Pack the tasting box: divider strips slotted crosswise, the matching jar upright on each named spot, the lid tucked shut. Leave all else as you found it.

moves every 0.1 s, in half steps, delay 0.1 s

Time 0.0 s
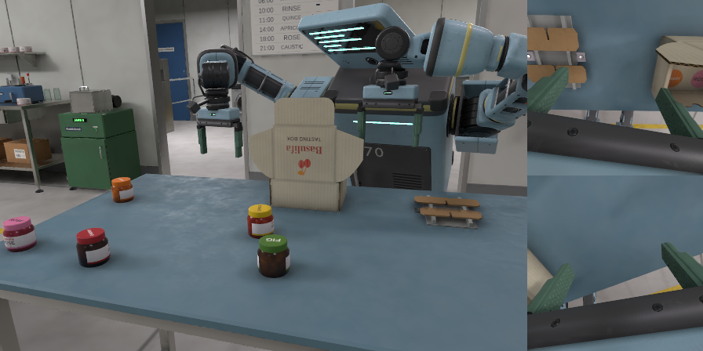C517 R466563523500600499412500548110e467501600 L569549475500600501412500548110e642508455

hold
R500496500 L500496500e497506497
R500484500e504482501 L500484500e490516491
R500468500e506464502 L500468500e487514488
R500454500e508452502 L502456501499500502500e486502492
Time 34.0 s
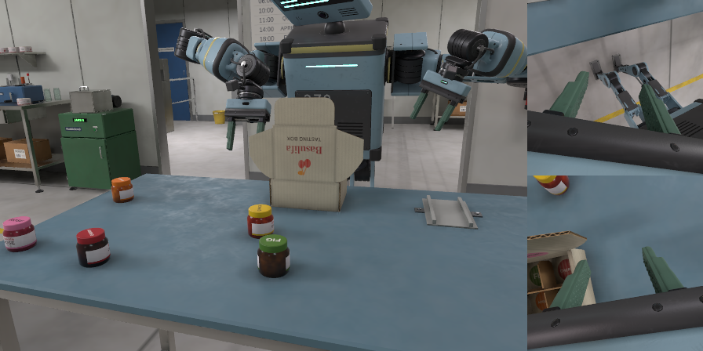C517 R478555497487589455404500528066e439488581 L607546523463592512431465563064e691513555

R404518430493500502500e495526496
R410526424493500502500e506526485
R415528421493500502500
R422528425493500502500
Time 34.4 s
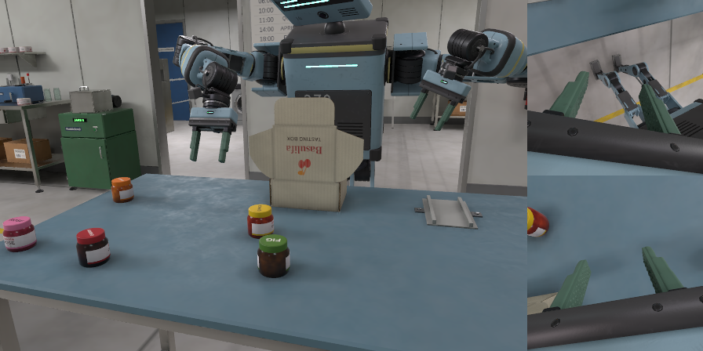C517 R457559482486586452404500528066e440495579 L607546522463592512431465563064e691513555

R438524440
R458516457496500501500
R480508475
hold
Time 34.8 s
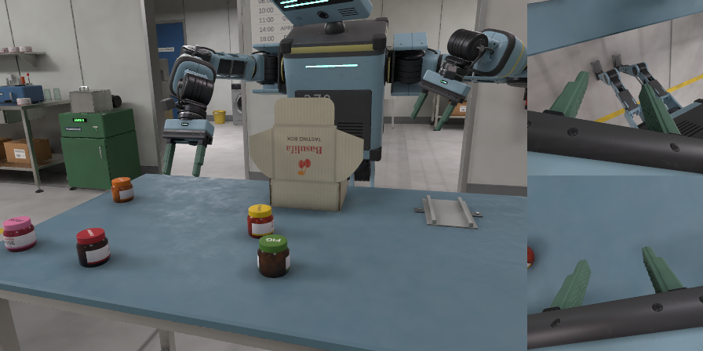C517 R447563472485585449404500528066e443501574 L607546522463592512431465563064e691513555

hold
hold
B501500500
B507499500
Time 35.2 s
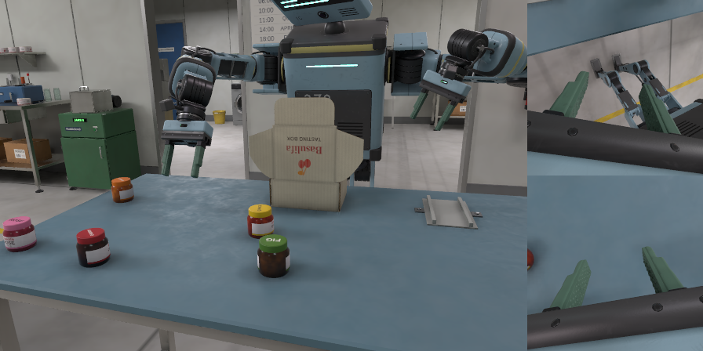C517 R447563472485585449404500528066e443501574 L607546522463592512431465563064e691513555

B518496500
B532492500
B544489500
B554488500
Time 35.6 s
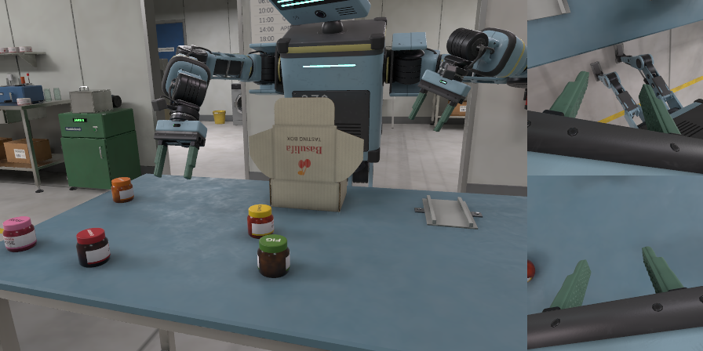C517 R443562464485585449404500528066e439501568 L603546515463592511431465563064e688513549

B559487500
B561486500
R500500500 B560486499
B556487499
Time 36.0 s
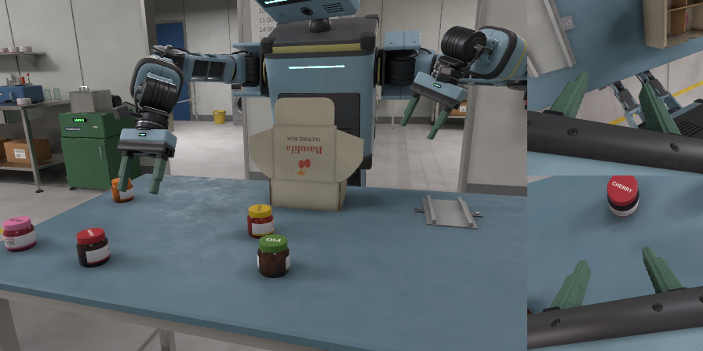C517 R428563438485585449404500528066e424501541 L588546488463592512431465563064e672513521

B549489500
B539491500
B527494500
B514497500
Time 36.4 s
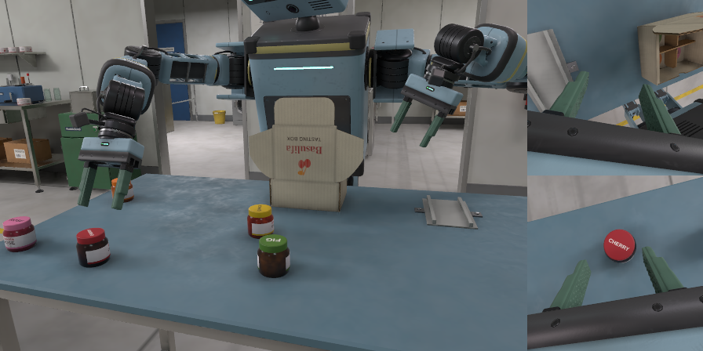C517 R418564422485585450404500529066e415501525 L579546472464592512431464563064e663513505

hold
hold
hold
hold
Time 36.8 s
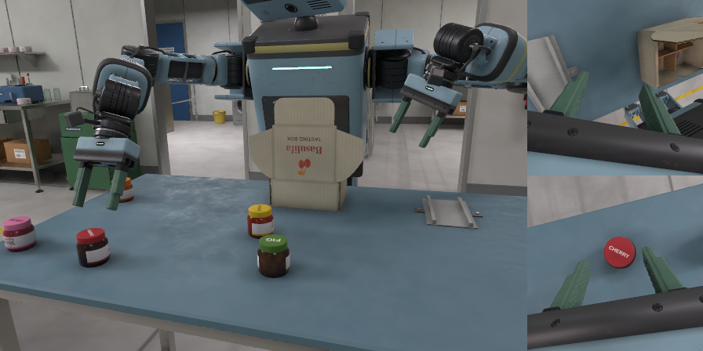C517 R419563422485585449404500528066e414501524 L579546472463592512431465563064e662513504

hold
hold
hold
R500502500 L496500499
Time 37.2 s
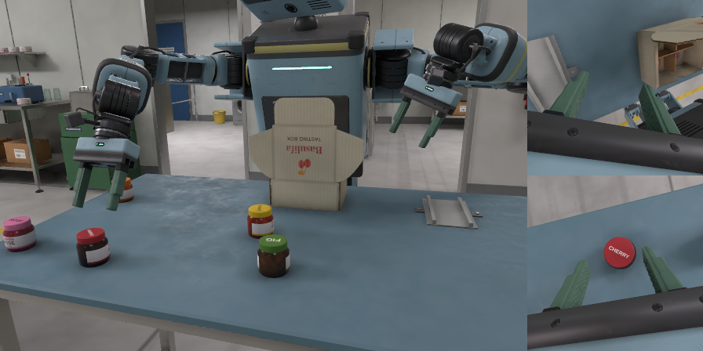C517 R419563422485585449404500528066e414501524 L579546472463592512431465563064e663513504

R496518493 L480504484498498499500
R492534485 L458510465495496496500
R490544483 L435516446491492495500
R492542483 L418518432489490495500
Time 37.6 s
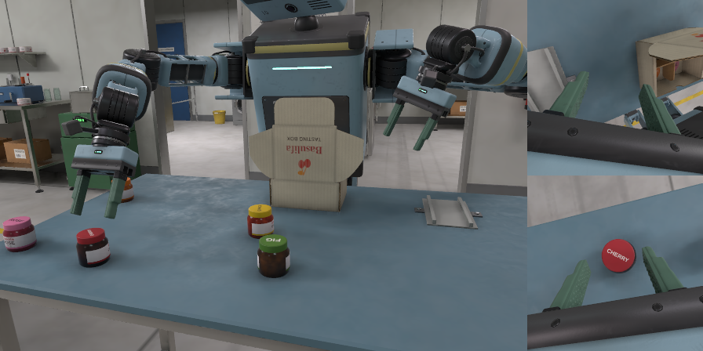C517 R417569419485585449404500529066e417505522 L571548465465594507428469562064e655517495

R495538488 L410518428489490495500
R498530491 L409518426487490494500
L409520426487488494500
R500506500500500500472 L407518425487488494500e406506444
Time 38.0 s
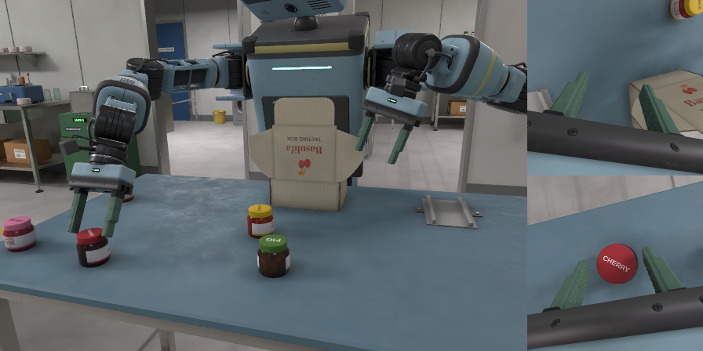C517 R416575417485585449404500529066e419509520 L554552451469595498423476560064e641521483

R500500500 L409518426487490494500
L409518426487490494500
L409520426487488494500
R500496500 L410520424485488494500
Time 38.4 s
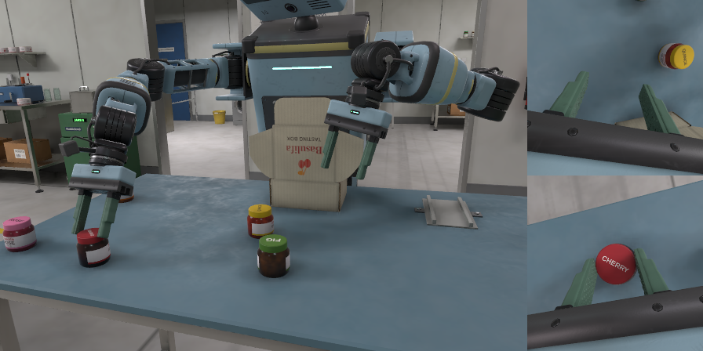C517 R416575417485585449404500529047e419510520 L535556435474596488418485555064e620522471

R500476500 L410520424485490494500
R502452501 L409520426487490496500
R505432512499502502500e485454515 L412520429487490496500
R513426529e474444526 L418518432487490494500
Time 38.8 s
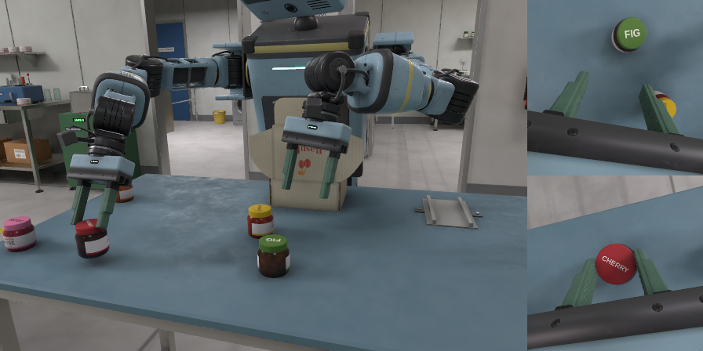C517 R417567418484585449404500529047e417504521 L513561417481595476413495549064e590521466

R525444557500504500500e461446543 L436512446489492495500
R537470581501506498500 L457510462492494498500
R543486596500508500500 L479504479
R546492599500508500500 L494504492498500499500
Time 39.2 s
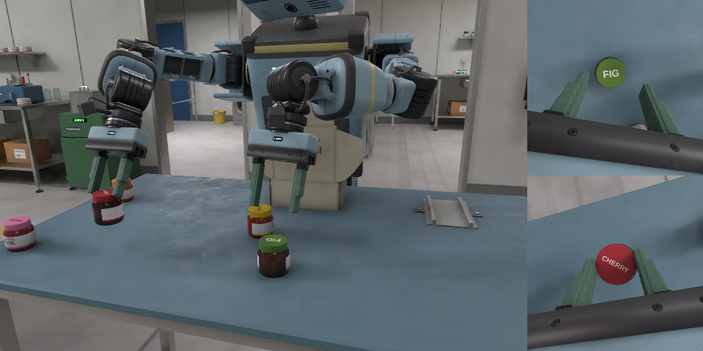C517 R424559434482585450406500533047e408495532 L503563408484594470411500545064e575519468

R547494597500508500500e467478549
R544494592500508500500e476480541
R535496573501506498500e483488530
R523496550501504498500
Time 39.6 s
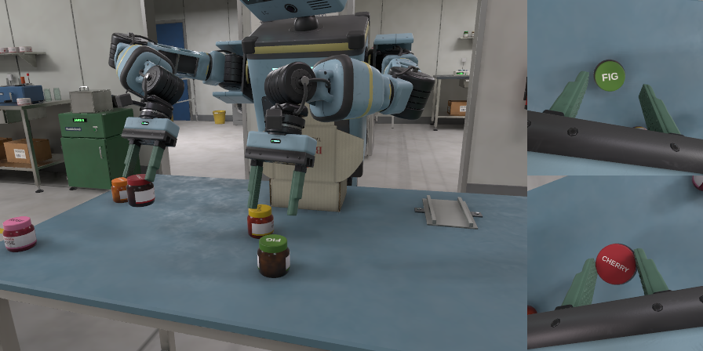C517 R432558451480584450407500537047e403492540 L503563408485594470411500545064e574519468

R511498526
hold
R502500501
hold
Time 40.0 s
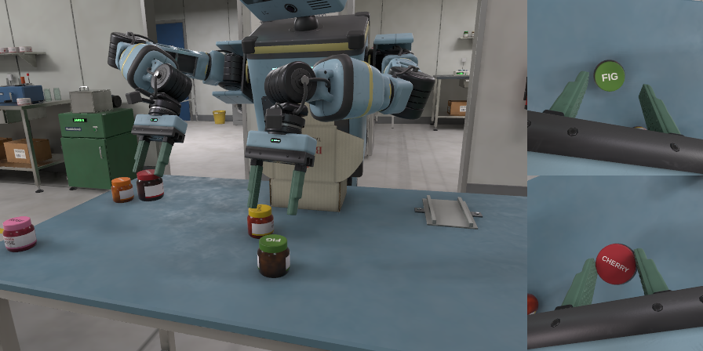C517 R434557456480585451408500539047e401491543 L503563408485594470411500545064e575519468

L500502500
R500498500 L501518498
L504540495
L504552493
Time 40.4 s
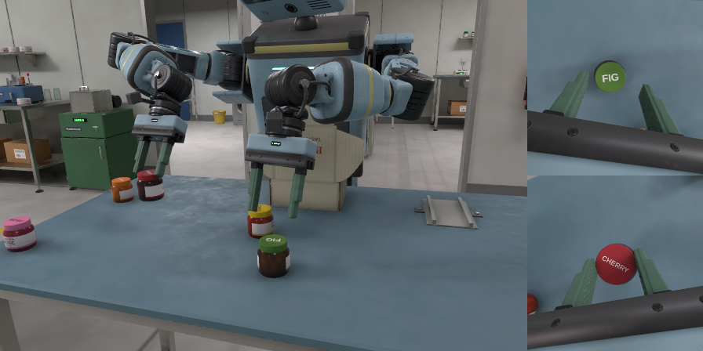C517 R434557456480585451408500538047e401491543 L503565408485594470411500545064e574520468

L502552492e499518504
L499544496
L499536496
L499520498
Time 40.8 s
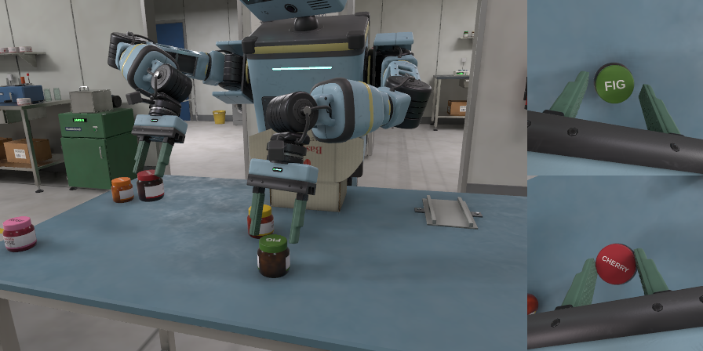C517 R434557456480585451408500538047e401491543 L503576406484594470411500545064e573525469

L501508498500500500474
hold
hold
hold
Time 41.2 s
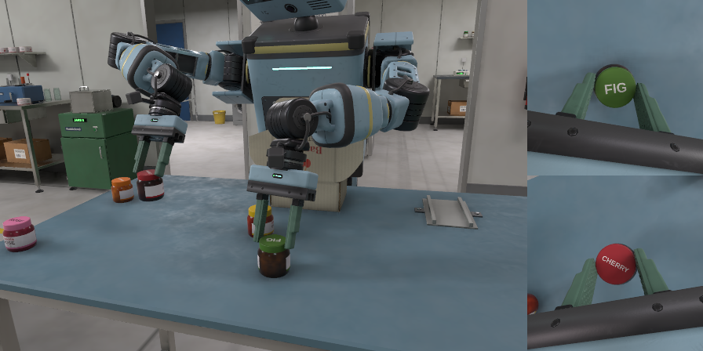C517 R434557456480585451408500538047e401491543 L503577406484594470411500545048e573525469

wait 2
L502498501
L502476501
L501448502
L513424512
